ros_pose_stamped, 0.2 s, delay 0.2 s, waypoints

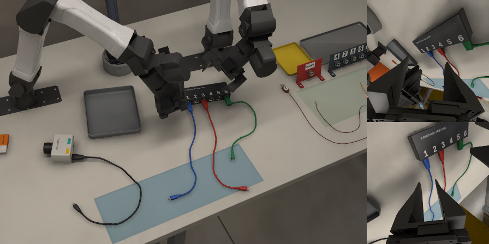R 254 108 73, 13 47 -88, 20 85 48, 30. L 223 224 90, -10 -59 -80, 80 43 -42, 75. Camera 1041 -243 1063, -56 26 -78, 35 93 6
right_pose: {position: {x: 0.2535, y: 0.1081, z: 0.0733}, orientation: {x: 0.113, y: 0.962, z: 0.247, w: 0.038}}
right_gripper: {position: 0.0300}
left_pose: {position: {x: 0.2232, y: 0.2243, z: 0.0904}, orientation: {x: 0.439, y: 0.840, z: -0.302, w: 0.098}}
left_gripper: {position: 0.0750}

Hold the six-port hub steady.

right_pose: {position: {x: 0.2488, y: 0.1188, z: 0.0661}, orientation: {x: 0.106, y: 0.966, z: 0.233, w: 0.037}}
left_pose: {position: {x: 0.2183, y: 0.2289, z: 0.0883}, orientation: {x: 0.540, y: 0.787, z: -0.265, w: 0.134}}
